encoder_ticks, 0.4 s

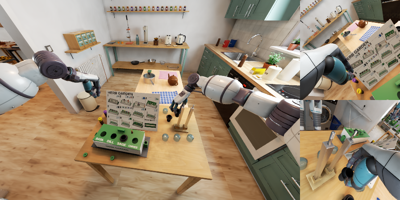R joints 91 35 -88 71 118 -79 -90, 728 -140 146, 0 -1 -100, -50 87 -1, 33, tips 21 32 153, 33 84 154, 9 86 154. L joints 54 78 -30 122 70 -70 27, 603 396 344, 0 1 -100, -98 20 0, 0, tips 20 -49 152, 26 -65 155, 9 -54 86. Torso joints 530. Base. Camera 160 11 715, 75 9 -65, 12 -99 0
3088,2449,1049,2860,3392,1151,1026,33,21,32,153,33,84,154,9,86,154,2663,2936,1706,3431,2846,1255,2358,0,20,-49,152,26,-65,155,9,-54,86,530,0,0,2048

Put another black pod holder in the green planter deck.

3102,2435,1040,2992,3381,1193,1122,16,22,43,151,33,78,153,9,81,153,2664,2937,1706,3432,2846,1255,2359,0,21,-52,152,26,-63,154,9,-54,86,530,0,0,2048
